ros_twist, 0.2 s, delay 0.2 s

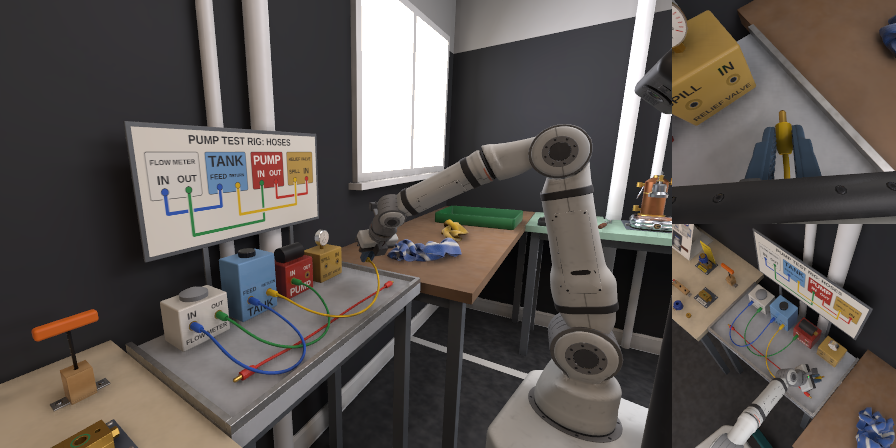R 602 66 84, 61 -25 -75, -38 -92 0, 16. Camera -46 781 391, 73 -66 -20, -67 -74 -2

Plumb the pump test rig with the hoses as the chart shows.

twist: {linear: {x: 0.017, y: 0.088, z: 0.007}, angular: {x: 0.05, y: 0.01, z: 0.67}}
gripper: {position: 0.000}
